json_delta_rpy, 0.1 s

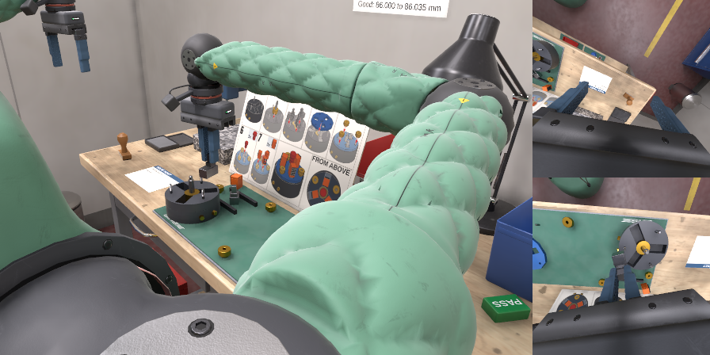R 639 312 157, 0 -1 -100, -5 100 -1, 11. L 587 714 315, 0 0 -100, 0 100 0, 110. Camera 11 -320 508, 72 55 -41, 61 -80 0

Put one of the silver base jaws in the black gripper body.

{"right": {"position": {"x": -9.4, "y": 12.3, "z": -3.3}, "rotation": {"roll": 0.0, "pitch": 0.0, "yaw": 3.6}, "grip": 0.00}, "left": {"position": {"x": 0.3, "y": -0.1, "z": -0.1}}}
